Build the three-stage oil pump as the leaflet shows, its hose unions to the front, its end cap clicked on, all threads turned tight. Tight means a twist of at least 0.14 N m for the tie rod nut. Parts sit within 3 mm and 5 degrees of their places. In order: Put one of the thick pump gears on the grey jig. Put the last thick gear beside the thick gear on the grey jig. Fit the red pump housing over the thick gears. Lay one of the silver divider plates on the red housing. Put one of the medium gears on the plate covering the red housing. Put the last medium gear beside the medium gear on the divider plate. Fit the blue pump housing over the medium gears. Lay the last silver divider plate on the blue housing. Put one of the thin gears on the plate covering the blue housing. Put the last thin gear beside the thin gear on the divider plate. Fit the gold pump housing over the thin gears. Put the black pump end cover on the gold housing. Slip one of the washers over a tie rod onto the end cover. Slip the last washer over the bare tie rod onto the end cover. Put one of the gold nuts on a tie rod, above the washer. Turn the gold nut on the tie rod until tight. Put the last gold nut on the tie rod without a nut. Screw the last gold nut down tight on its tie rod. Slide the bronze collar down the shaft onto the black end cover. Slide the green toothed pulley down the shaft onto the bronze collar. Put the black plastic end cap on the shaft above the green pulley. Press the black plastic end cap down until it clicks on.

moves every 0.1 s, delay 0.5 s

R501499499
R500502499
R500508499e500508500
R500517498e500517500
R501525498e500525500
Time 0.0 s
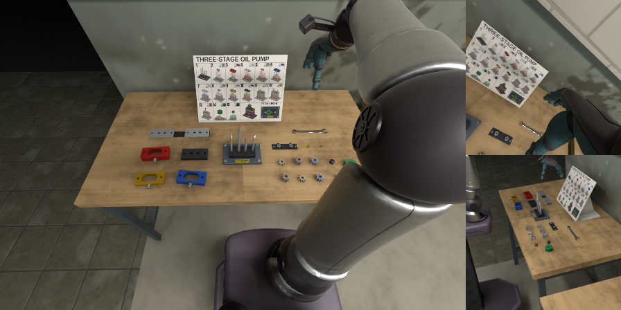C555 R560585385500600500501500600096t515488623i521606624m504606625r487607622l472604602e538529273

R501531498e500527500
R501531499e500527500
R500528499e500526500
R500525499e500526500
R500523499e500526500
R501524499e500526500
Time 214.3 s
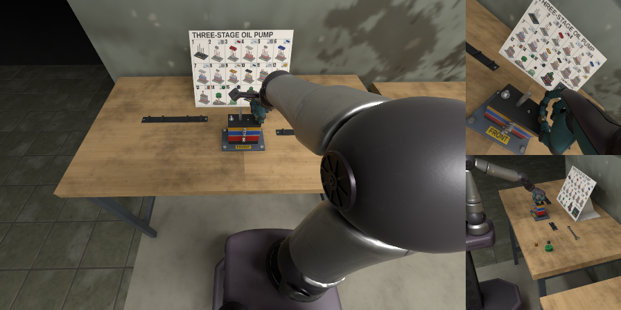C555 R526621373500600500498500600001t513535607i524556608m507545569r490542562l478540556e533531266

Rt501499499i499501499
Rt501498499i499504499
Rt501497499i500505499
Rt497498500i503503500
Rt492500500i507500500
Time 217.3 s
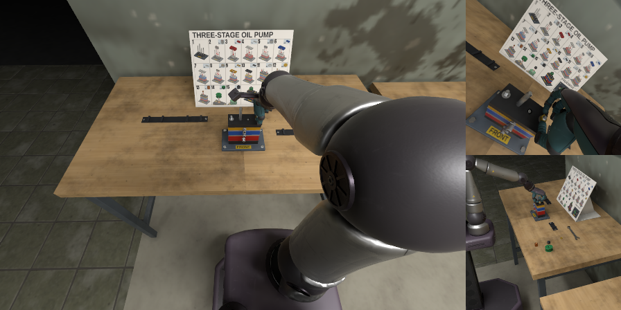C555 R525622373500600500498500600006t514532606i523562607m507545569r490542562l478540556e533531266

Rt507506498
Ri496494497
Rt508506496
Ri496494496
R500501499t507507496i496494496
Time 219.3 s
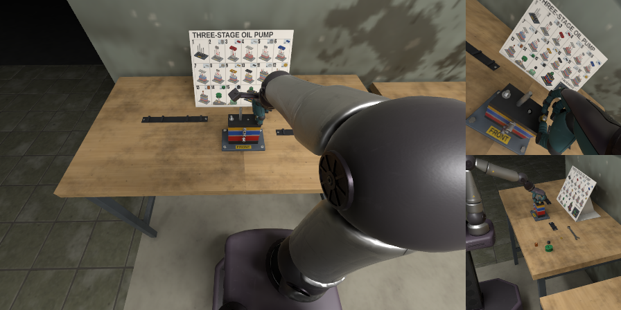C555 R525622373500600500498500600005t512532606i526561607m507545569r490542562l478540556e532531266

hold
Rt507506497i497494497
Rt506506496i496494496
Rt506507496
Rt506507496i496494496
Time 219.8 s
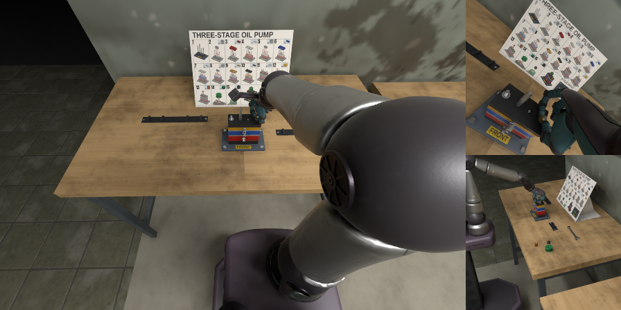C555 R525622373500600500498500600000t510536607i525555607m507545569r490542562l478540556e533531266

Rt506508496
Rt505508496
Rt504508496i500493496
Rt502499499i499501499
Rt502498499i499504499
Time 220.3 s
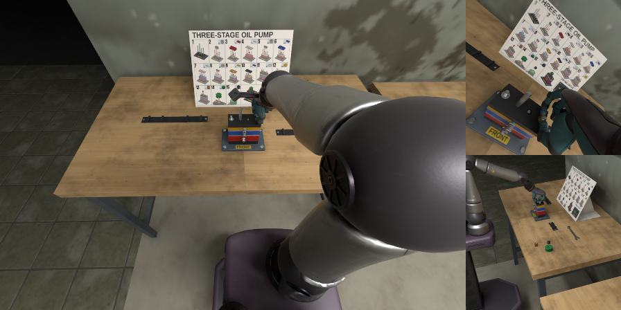C555 R525622373500600500498500600001t516535607i522557608m507545569r490542562l478540556e533531266

Rt501497499i499505499
Rt498498500i502503500
Rt493500500i506500500
Rt489501500i509497500
Rt490502500i508496500
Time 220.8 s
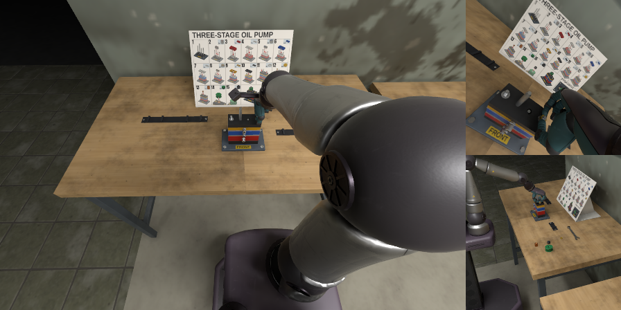C555 R525622373500600500498500600004t519533606i519559607m507545569r490542562l478540556e532531266

Rt495503500i503495500
Rt502506499i498493498
Rt506509498i495491497
Rt507507498
hold
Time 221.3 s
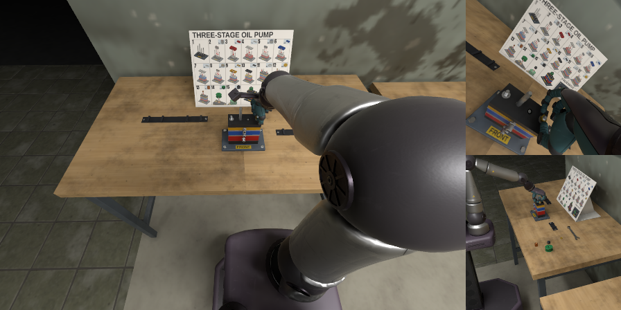C555 R525622373500600500498500600004t509533606i528559607m507545569r490542562l478540556e532531266

Rt506507497i496495497
Rt506506497
Rt507507496i496495496
Rt507507496i496494496
Rt506508496i496494496
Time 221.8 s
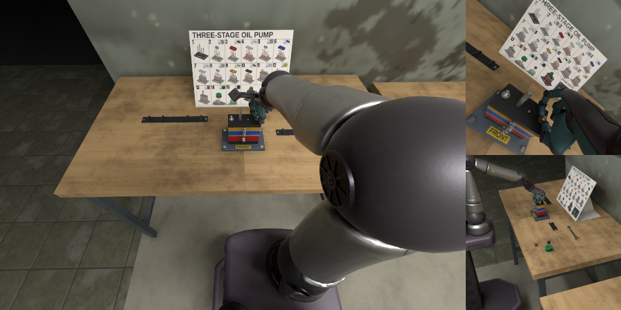C555 R526621373500600500498500600000t511535607i526555607m507545569r490542562l478540556e533531266

Rt505508496
Rt504508496
Rt502500499i499500499
Rt502499499i499503499
Rt502497499i499505499
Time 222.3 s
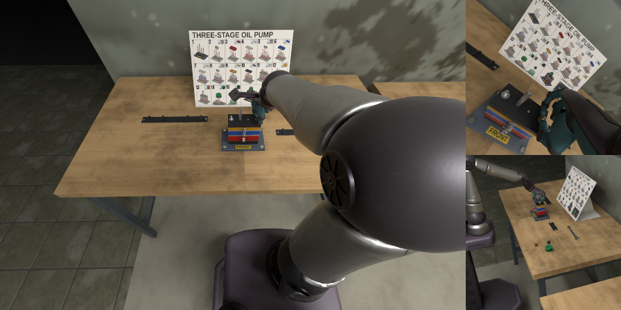C555 R525622373500600500498500600002t517534607i520558608m507545569r490542562l478540556e532531266

Rt499498500i500504500
Rt494499500i504502500
Rt490501500i508498500
Rt489502500i509496500
Rt494503500i506495500
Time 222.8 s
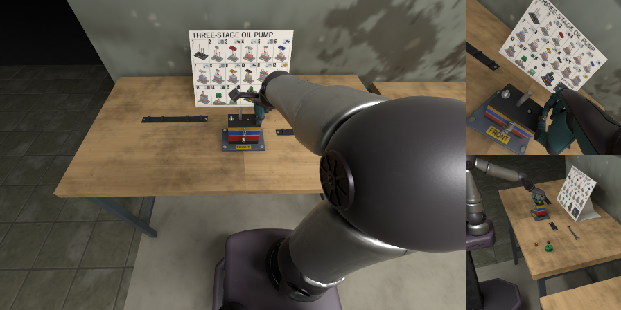C555 R525622373500600500498500600004t520533606i519560607m507545569r490542562l478540556e532531266

Rt500505500i501494499
Rt505508499i496492498
Rt506509498i495491497
Rt506507498i496494498
Rt506506497
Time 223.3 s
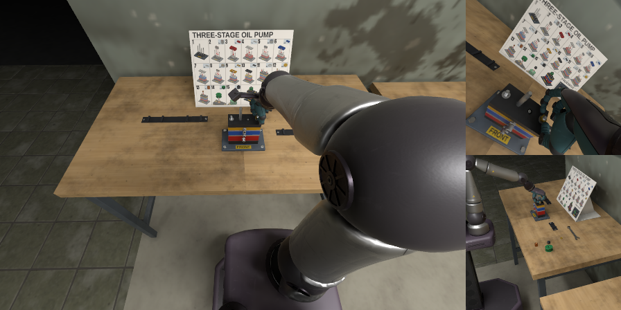C555 R525622373500600500498500600003t508534606i528559607m507545569r490542562l478540556e532531266

Rt507506496
Ri496495496
Rt507507496i495495496
Rt507507496
Rt506508496i496494496
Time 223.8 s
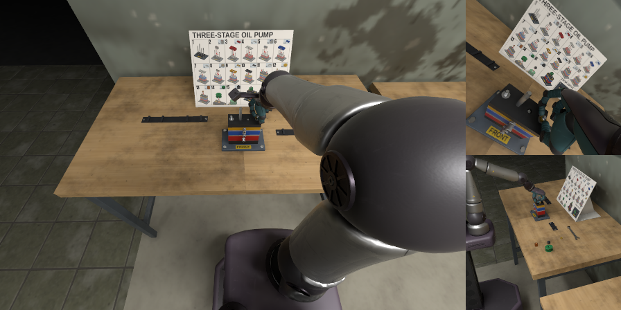C555 R525621373500600500498500600000t511536607i526555608m507545569r490542562l478540556e533531266

hold
Rt504508496
Rt502499499i500501499
Rt502498499i500504499
Rt500497500
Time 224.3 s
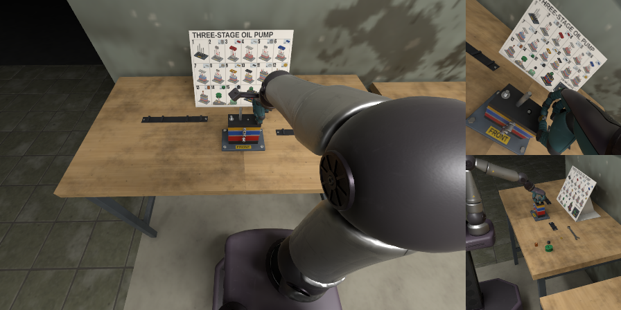C555 R526622373500600500498500600002t518534607i520557608m507545569r490542562l478540556e533531266

Rt496498500i502503500
Rt492500500i507500500
Rt489502500i509498500
Rt491503500i507496500
Rt497504500i503495499
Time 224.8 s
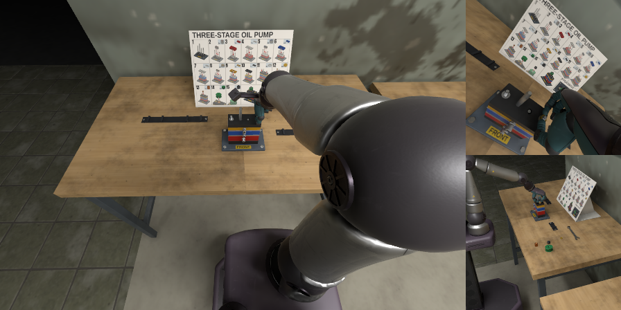C555 R525622373500600500498500600005t520532606i518561607m507545569r490542562l478540556e532531266

R501500499t503507499i498492498
Rt506509498i495491497
Rt506507498
Rt506506497
Rt506506497i496495497
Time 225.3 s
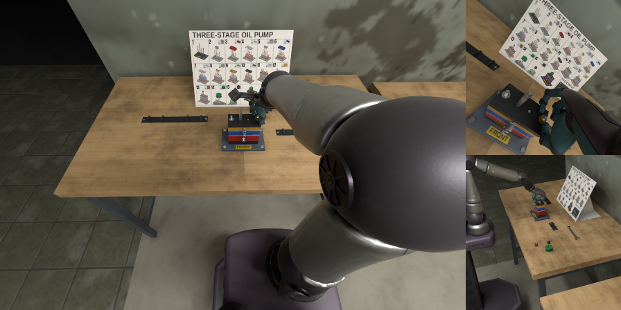C555 R525622373500600500498500600002t508534606i528558607m507545569r490542562l478540556e532531266

Rt507506496
Rt507507496i496495496
Ri496494496
Rt505508496
Rt505508496
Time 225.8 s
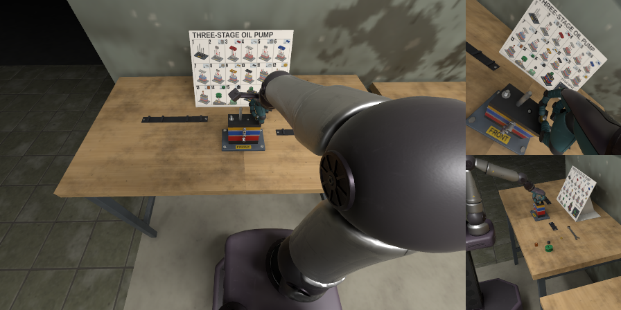C555 R526622373500600500498500600000t512535607i526555607m507545569r490542562l478540556e533531266

R501500499i499493496
Rt502499500i498500500
Rt502498499i499503499
Rt501497500i499505500
Rt499498500i502504500
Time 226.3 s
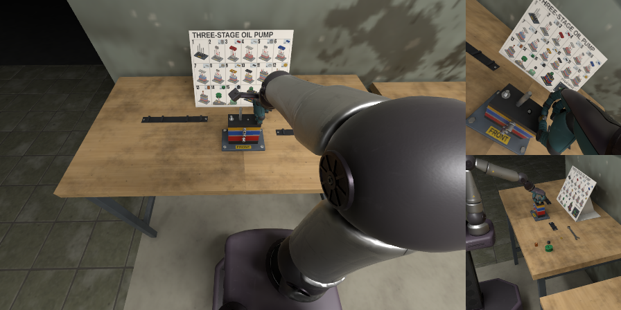C555 R526622373500600500498500600002t518534606i520558608m507545569r490542562l478540556e533531266

Rt494499500i505501500
Rt490501500i509498500
Rt490502500i509496500
Rt494503500i504495500
Rt500506499i499493498
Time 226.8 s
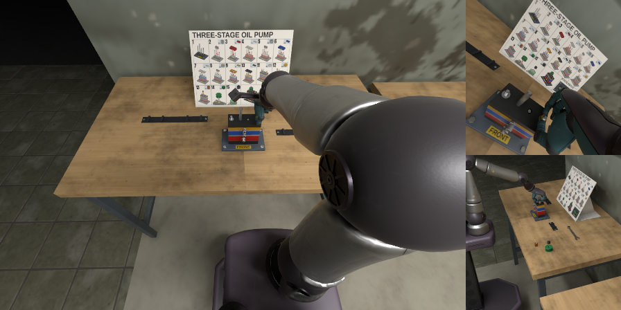C555 R526622373500600500498500600007t519532606i518562608m507545569r490542562l478540556e532531266

Rt505509498i495491497
Rt506509498i495492497
Rt506507498
Rt506506497i496495497
Rt507506496
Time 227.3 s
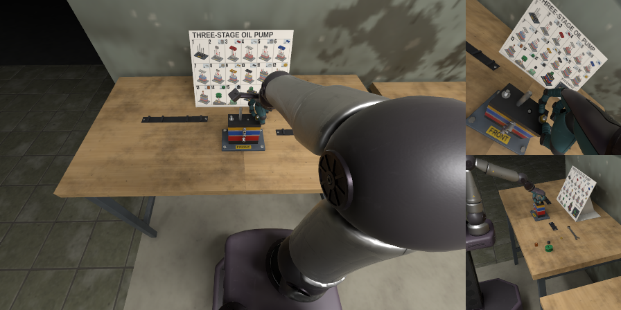C555 R526622373500600500498500600001t509535606i528557607m507545569r490542562l478540556e532531266

Rt507507496i496494496
Rt507507496i497494496
Ri497494496
Rt505508496
Rt504508496i498493496
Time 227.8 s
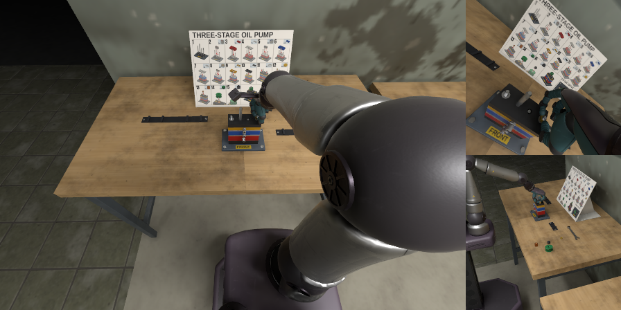C555 R526622373500600500498500600001t512535607i524556608m507545569r490542562l478540556e533531266

hold
Rt502499499i499502499
Rt501497499i499505499
Rt500497499i500505499
Rt496498500i504502500
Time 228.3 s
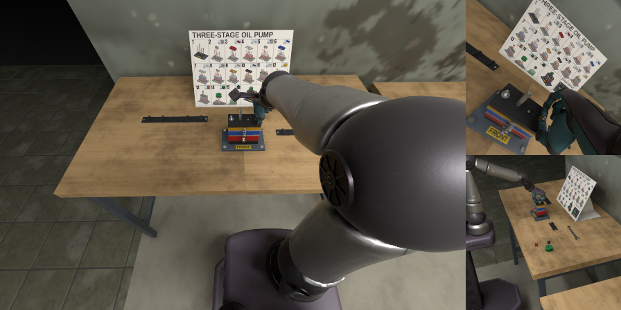C555 R526622373500600500498500600002t518534607i519558608m507545569r490542562l478540556e532531266

Rt491500500i508499500
Rt489502500i509496500
Rt492503500i506496500
Rt498505500i501494499
Rt504508499i497492498
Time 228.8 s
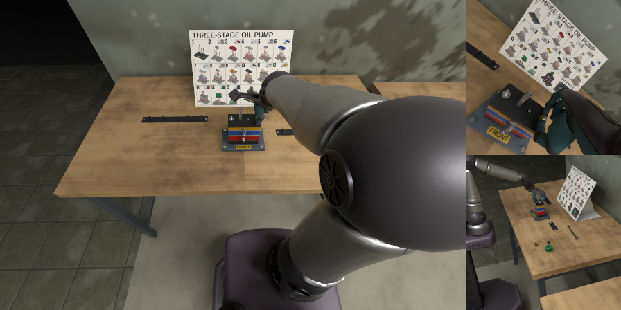C555 R525622373500600500498500600007t519532606i519562607m507545569r490542562l478540556e532531266

Rt506509498i495491497
Rt507506498
hold
Ri496494496
Rt507507496
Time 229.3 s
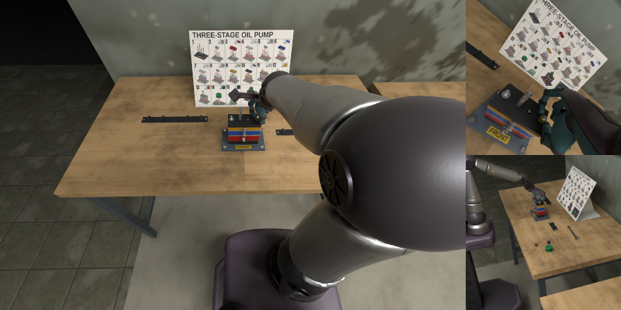C555 R526622373500600500498500600000t509536606i527555606m507545569r490542562l478540556e532531266

Rt507507496i495495496
Rt507507496
Rt507507496i496494496
hold
hold
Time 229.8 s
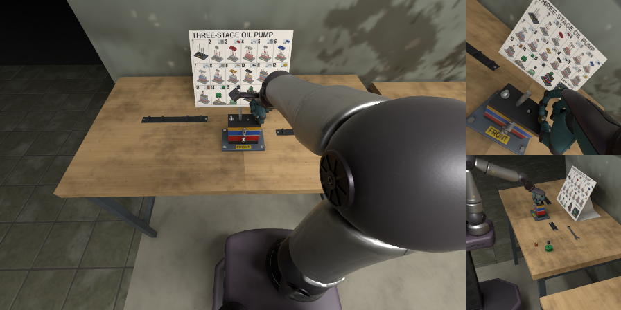C555 R526622373500600500498500600000t512535607i525556608m507545569r490542562l478540556e532531266

Rt502499499i499501499
Rt502498499i499504499
Rt501497499i499505499
Rt498498500i502503500
Rt493500500i506500500
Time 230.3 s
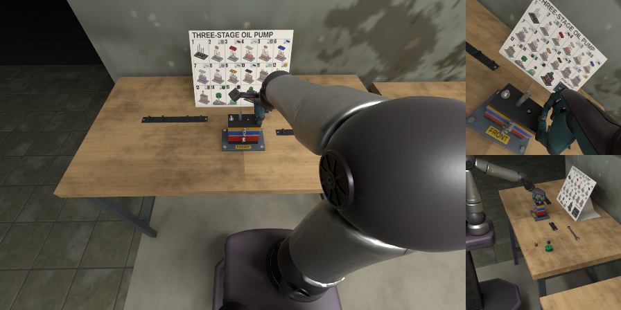C555 R526622373500600500498500600002t518534607i519558608m507545569r490542562l478540556e532531266

Rt490501500i509497500
Rt490502500i508497500
Rt495503500i503495500
Rt501506499i498493498
Rt506509498i495491497
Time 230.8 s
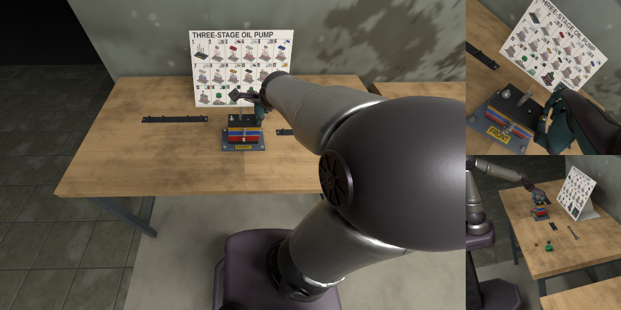C555 R525622373500600500498500600007t517532606i521562607m507545569r490542562l478540556e532531266

Rt507507498i496493497
hold
Rt506507498i496494497
Rt507507497
Ri496494496
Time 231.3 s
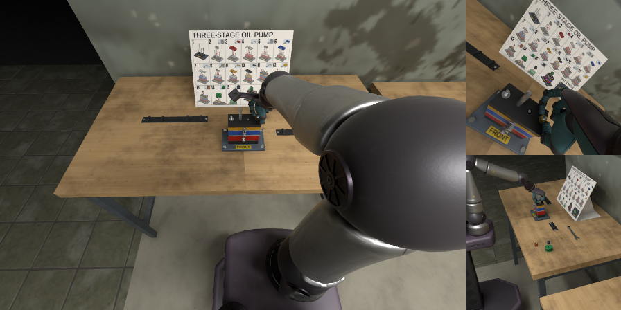C555 R526622373500600500498500600000t509536606i526555607m507545569r490542562l478540556e532531266

Rt507507496i496494496
hold
R500501499t506507496i497493496
hold
Rt502499499i498500499
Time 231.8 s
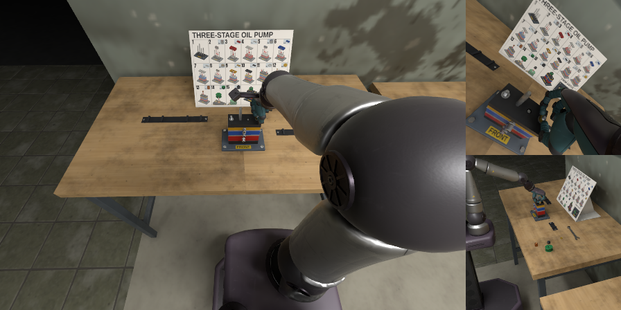C555 R526622373500600500498500600001t514535607i524557608m507545569r490542562l478540556e533531266

Rt502499499i499503499
Rt502498499i499505499
Rt500498500i501504500
Rt495499500i505502500
Rt490500500i508499500
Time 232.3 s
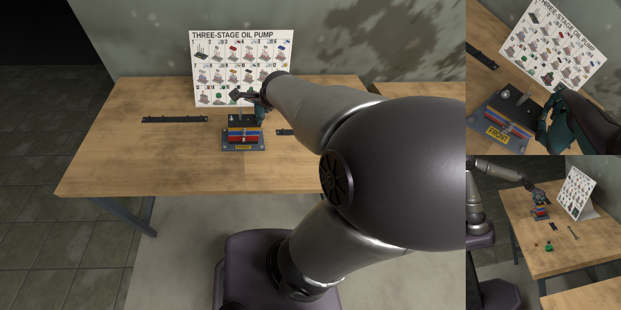C555 R526622373500600500498500600002t518534607i519558608m507545569r490542562l478540556e532531266

Rt489502500i509496500
Rt493503500i505496500
Rt499505500i500494499
Rt505508498i496492497
Rt506509498i495491497
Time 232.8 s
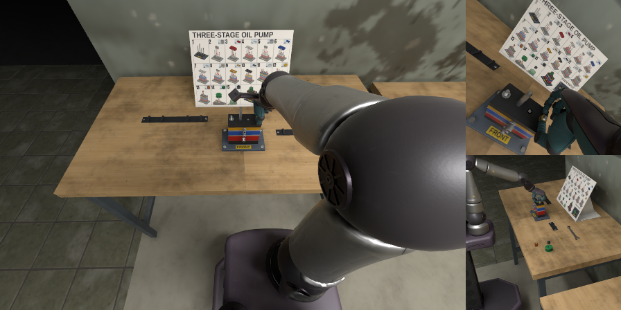C555 R526622373500600500498500600006t513532606i525562607m507545569r490542562l478540556e532531266

Rt507507498
Ri496494497
Rt507506496
Rt507507496i496494496
Rt507507496i496494496
